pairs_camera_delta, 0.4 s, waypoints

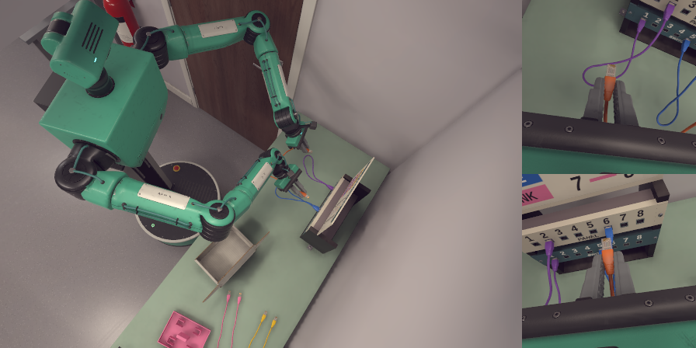R 170 79 1223, 64 66 39, -60 75 -28, 13. L 193 -111 1282, 48 50 72, -38 86 -34, 12. Base. Camera 1396, 4 -36 -93

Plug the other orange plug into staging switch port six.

R: position x=+13 y=+34 z=+75 rotation rx=-1.9 ry=-1.2 rz=-1.2 grip=-13 | L: position x=+1 y=+0 z=+0 grip=-12 | base forward=+0 left=+0 turn_left=+0.0
